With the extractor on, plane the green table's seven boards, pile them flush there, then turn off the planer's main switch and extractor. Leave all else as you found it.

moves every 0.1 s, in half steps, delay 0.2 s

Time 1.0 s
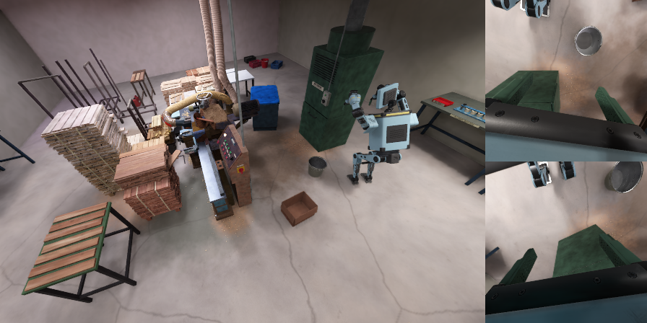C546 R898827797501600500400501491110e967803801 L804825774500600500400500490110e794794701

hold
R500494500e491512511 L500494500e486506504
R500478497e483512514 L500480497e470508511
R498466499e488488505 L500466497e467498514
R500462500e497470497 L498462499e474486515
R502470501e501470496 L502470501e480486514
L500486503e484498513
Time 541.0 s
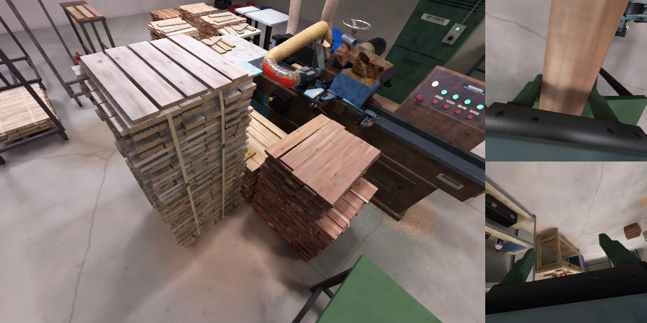C550 R860664005554579529453500588110e856643000 L775707118500600500412500453075e706673142

B567492540
B569492541
B570492542
B571492543
B572492544
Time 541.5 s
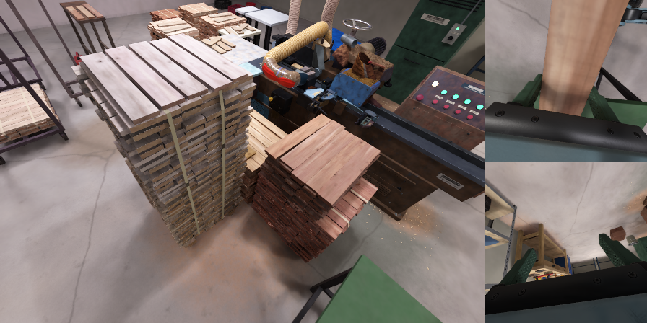C550 R891664039549579537440500580110e899643000 L789707138500600500420500440075e717673151

B574491545
B574491545
B575491545
B576492545
B577492546
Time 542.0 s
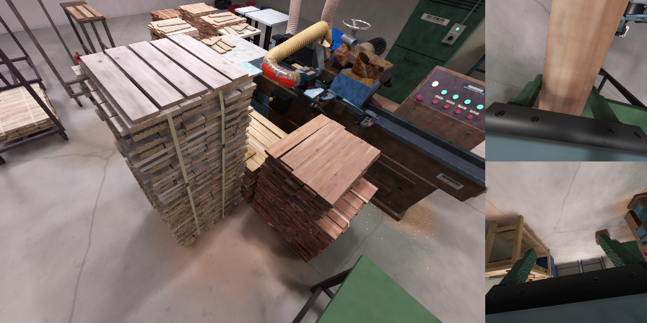C550 R918664081542579545428500569110e940643000 L801707161500600500431500428075e728673162

B577491546
B576491546
B576491546
B576492546
B576492546
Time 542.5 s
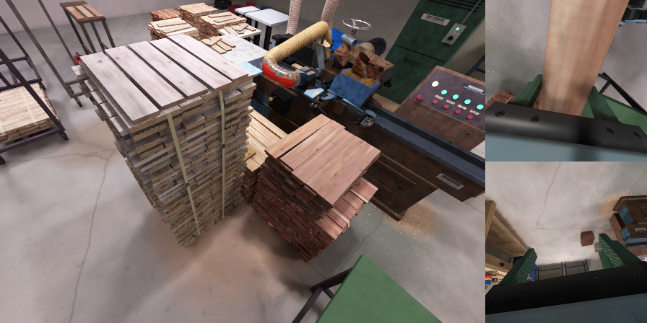C550 R938664128534579551417500556110e974643053 L810707187500600500444500417075e738673175

B576491546
B574491545
B573492544
B572492543
B571492543
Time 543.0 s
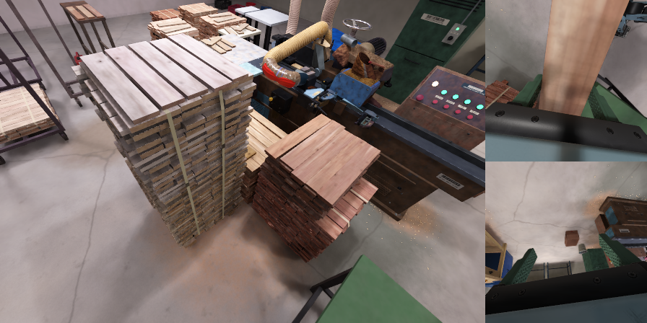C550 R950664178525579556409500541110e998643110 L813707214499600500459500409075e744673190

B569492542
B568492541
B566492540
B565492539
B563492538
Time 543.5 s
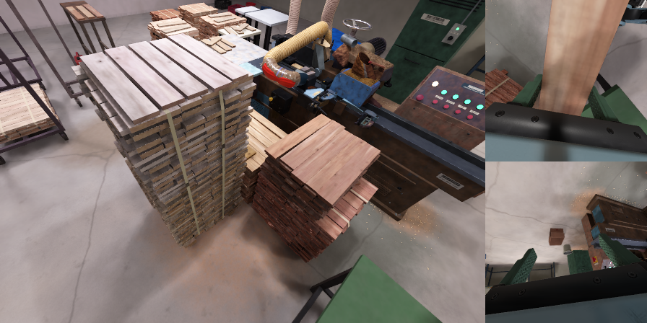C550 R953664225515579559403500526110e999643165 L812707239500600500474500403075e748673204

B560492536
B558493535
B555493534
B553493532
B551493531
